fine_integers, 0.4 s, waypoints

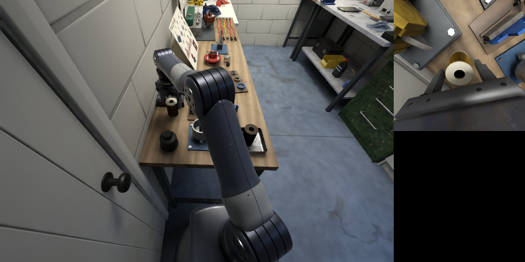R 604 273 72, 0 0 -100, -41 -91 0, 74. Base. Camera 17 154 597, 62 0 -78, 0 -100 0
60360,27300,7235,30669,-6647,-61,7411,0,0,0

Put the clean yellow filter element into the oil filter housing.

60343,27294,6756,30700,-6755,-30,7411,1,-41,0
